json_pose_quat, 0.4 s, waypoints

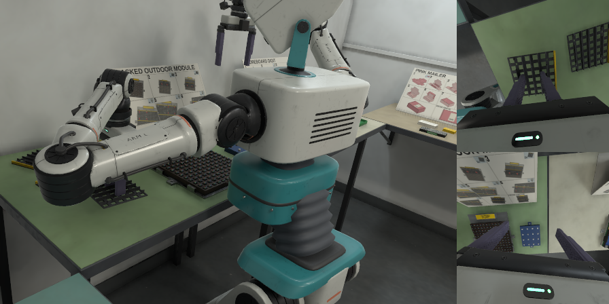R 569 -270 312, 0 0 -100, -8 -100 0, 128. L 285 349 74, 0 0 -100, 100 4 0, 41. Base. Camera -501 755 551, 66 -65 -38, -66 -74 13
{"right": {"position": [0.569, -0.270, 0.312], "rotation": [0.001, -0.999, 0.040, 0.001], "gripper": 0.128}, "left": {"position": [0.285, 0.349, 0.074], "rotation": [0.000, -0.692, -0.722, 0.001], "gripper": 0.041}, "base": [0.000, 0.000, 0.000]}

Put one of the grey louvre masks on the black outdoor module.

{"right": {"position": [0.570, -0.270, 0.312], "rotation": [0.001, -0.999, 0.044, 0.000]}, "left": {"position": [0.347, 0.209, 0.074], "rotation": [-0.003, -0.673, -0.740, 0.002], "gripper": 0.028}}
